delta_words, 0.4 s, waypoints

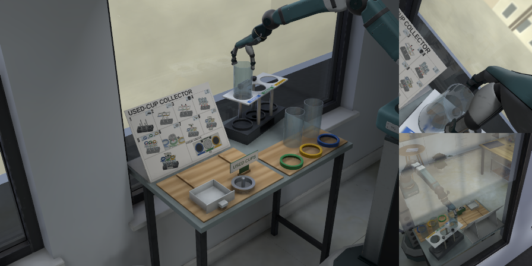R 165 726 1837, -2 100 1, -78 -2 63, 78, tips 15 -1 125, 21 94 127, 4 92 125. Base. Camera 1077, -1 50 87, 100 3 0

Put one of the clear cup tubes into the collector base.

R down 78 tipaway 0 close 15t499513501i500498501m500490499 B500500500
